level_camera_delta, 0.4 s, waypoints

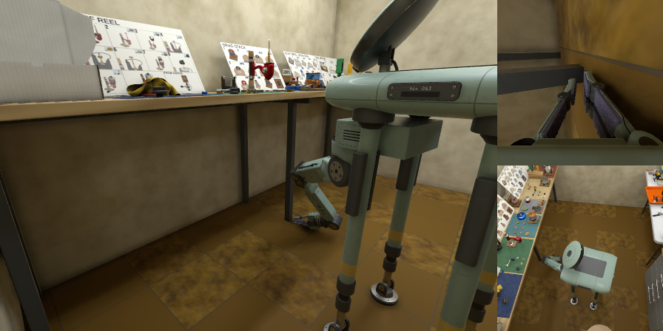R 285 775 1341, -67 33 66, 24 94 -23, 12. Base. Camera 802, -1 30 95, 100 2 0

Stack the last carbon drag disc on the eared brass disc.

R498506502500500500500 B500500500
